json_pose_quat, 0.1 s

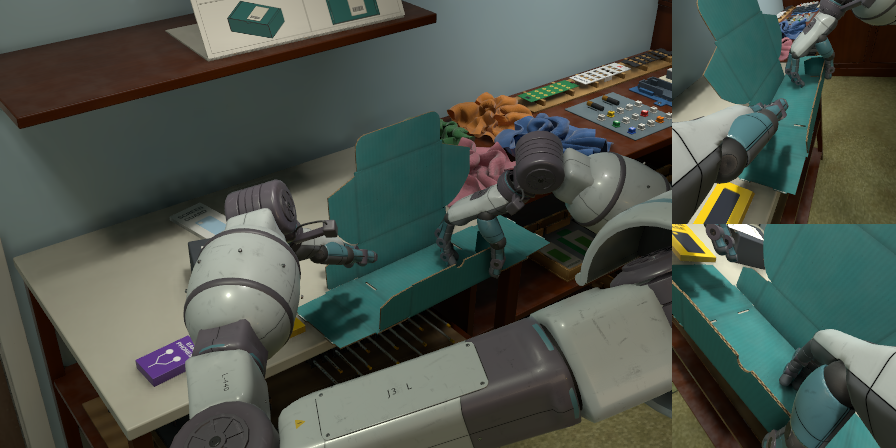R 664 -79 826, -6 -2 -100, 93 36 -6, 68, tips 21 11 153, 29 96 154, 6 102 154. L 632 251 885, -29 -8 -95, -60 79 12, 35, tips 72 -128 92, 38 -177 120, 6 -190 125. Base. Camera -287 881 1732, 70 -48 -52, -57 -82 -2
{"right": {"position": [0.664, -0.079, 0.826], "rotation": [0.019, -0.563, -0.826, 0.027], "gripper": 0.068, "thumb": [0.021, 0.011, 0.153], "index": [0.029, 0.096, 0.154], "middle": [0.006, 0.102, 0.154]}, "left": {"position": [0.632, 0.251, 0.885], "rotation": [0.152, 0.324, -0.934, -0.012], "gripper": 0.035, "thumb": [0.072, -0.128, 0.092], "index": [0.038, -0.177, 0.120], "middle": [0.006, -0.190, 0.125]}, "base": [0.000, 0.000, 0.000]}

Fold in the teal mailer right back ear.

{"right": {"position": [0.663, -0.080, 0.816], "rotation": [0.027, -0.562, -0.826, 0.039], "gripper": 0.067, "thumb": [0.021, 0.012, 0.153], "index": [0.029, 0.098, 0.155], "middle": [0.006, 0.099, 0.155]}, "left": {"position": [0.666, 0.288, 0.862], "rotation": [0.127, 0.257, -0.958, -0.004], "index": [0.038, -0.178, 0.119]}}
